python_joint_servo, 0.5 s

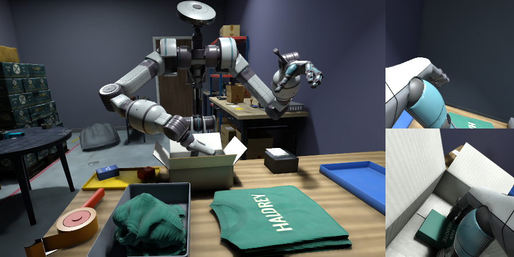R joints 65 39 -80 90 96 -52 -55, 607 -48 37, -1 3 -100, -4 100 3, 65, tips 21 15 153, 30 100 155, 6 100 154. L joints 22 39 6 126 39 -66 62, 660 310 412, 50 -58 -65, -85 -46 -25, 119, tips 21 13 152, 30 -130 154, 6 -130 154. Torso joints 562. Base. Camera 1473 -172 473, -96 8 -26, 9 100 -3
right.servo_j([1.132, 0.677, -1.399, 1.566, 1.668, -0.912, -0.958])
right.gripper.move(0.065)
right.move_thumb(0.021, 0.015, 0.153)
right.move_index(0.030, 0.100, 0.155)
right.move_middle(0.006, 0.100, 0.154)
left.servo_j([0.388, 0.678, 0.102, 2.206, 0.685, -1.161, 1.082])
left.gripper.move(0.119)
left.move_thumb(0.021, 0.013, 0.152)
left.move_index(0.030, -0.130, 0.154)
left.move_middle(0.006, -0.130, 0.154)
torso.move(0.562)
base.move(0.000, 0.000, 0.000)

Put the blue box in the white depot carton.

right.servo_j([1.190, 0.713, -1.371, 1.651, 1.673, -0.969, -0.878])
right.move_thumb(0.022, 0.014, 0.153)
right.move_index(0.030, 0.101, 0.155)
right.move_middle(0.006, 0.101, 0.154)
